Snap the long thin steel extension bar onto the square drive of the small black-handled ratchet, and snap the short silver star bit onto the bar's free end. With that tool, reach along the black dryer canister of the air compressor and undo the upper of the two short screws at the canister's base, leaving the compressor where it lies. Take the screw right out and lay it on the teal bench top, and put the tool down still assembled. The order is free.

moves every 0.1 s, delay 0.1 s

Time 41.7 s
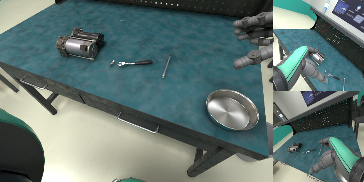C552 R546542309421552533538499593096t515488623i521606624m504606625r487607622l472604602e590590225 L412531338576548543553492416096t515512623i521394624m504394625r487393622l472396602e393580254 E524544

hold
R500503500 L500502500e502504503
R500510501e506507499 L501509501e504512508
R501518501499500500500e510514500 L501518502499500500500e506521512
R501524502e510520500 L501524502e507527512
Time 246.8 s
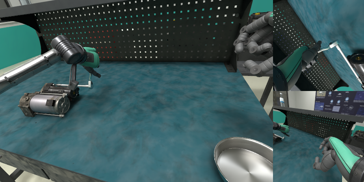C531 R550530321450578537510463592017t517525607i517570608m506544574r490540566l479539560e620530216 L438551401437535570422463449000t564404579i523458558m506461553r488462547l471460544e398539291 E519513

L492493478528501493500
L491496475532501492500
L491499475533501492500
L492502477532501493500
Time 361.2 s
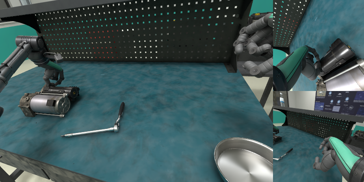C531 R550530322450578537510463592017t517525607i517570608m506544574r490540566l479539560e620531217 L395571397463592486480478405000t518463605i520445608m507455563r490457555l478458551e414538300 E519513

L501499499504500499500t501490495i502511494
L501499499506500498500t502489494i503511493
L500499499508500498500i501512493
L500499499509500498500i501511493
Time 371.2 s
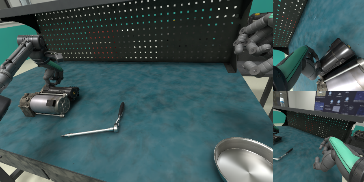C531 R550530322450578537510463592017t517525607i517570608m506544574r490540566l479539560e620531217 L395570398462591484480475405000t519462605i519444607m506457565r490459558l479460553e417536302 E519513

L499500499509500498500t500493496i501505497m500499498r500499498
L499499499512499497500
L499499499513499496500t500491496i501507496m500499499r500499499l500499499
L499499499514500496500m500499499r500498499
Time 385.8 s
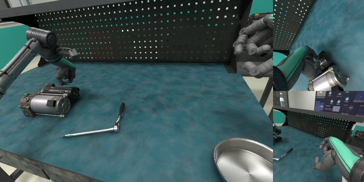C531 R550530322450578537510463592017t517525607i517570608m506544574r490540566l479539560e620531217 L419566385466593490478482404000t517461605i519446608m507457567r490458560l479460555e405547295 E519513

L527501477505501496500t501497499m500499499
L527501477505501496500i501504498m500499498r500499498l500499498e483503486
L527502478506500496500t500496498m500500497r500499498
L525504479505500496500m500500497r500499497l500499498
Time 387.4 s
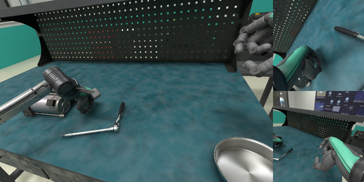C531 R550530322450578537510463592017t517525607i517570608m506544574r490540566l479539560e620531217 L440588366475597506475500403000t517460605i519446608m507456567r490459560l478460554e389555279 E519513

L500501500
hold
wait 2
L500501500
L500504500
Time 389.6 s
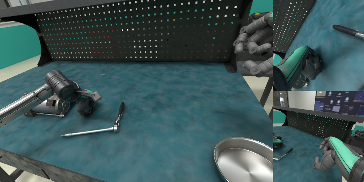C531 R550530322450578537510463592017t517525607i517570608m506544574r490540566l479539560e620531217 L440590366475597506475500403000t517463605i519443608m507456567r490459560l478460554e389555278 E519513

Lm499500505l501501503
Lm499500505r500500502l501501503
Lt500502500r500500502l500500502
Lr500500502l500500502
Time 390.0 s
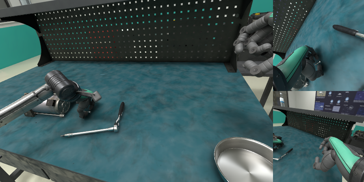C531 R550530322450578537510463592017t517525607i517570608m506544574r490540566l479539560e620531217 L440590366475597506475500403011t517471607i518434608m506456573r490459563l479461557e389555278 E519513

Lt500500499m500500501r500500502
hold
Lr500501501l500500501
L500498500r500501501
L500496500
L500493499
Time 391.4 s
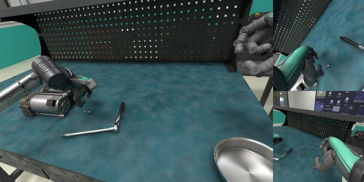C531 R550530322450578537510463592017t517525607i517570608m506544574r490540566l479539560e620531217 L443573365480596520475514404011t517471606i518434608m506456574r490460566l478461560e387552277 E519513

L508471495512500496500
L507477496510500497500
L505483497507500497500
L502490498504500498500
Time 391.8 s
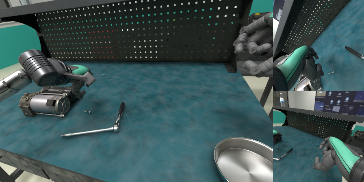C531 R550530322450578537510463592017t517525607i517570608m506544574r490540566l479539560e620531217 L447562364484592535477531408011t517471606i518434608m506456574r490460566l478461560e384549274 E519513

hold
L500499500
hold
hold
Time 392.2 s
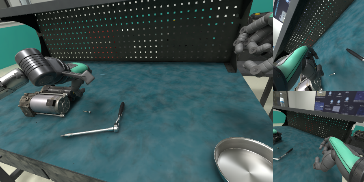C531 R550530322450578537510463592017t517525607i517570608m506544574r490540566l479539560e620531217 L447560364486592538477534409011t517471606i518434608m506456574r490460566l478461560e383548273 E519513

hold
hold
hold
hold
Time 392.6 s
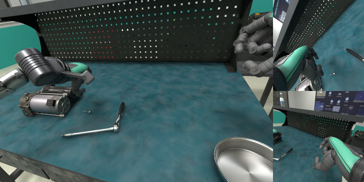C531 R550530322450578537510463592017t517525607i517570608m506544574r490540566l479539560e620531217 L447560364486592537477534409011t517471606i518434608m506456574r490460566l478461560e383548273 E519513

hold
hold
hold
hold
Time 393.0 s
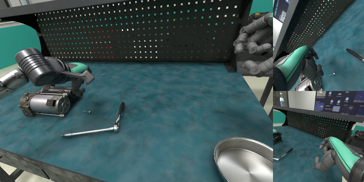C531 R550530322450578537510463592017t517525607i517570608m506544574r490540566l479539560e620531217 L447560364486592537477534409011t517471606i518434608m506456574r490460566l478461560e383548273 E519513

done
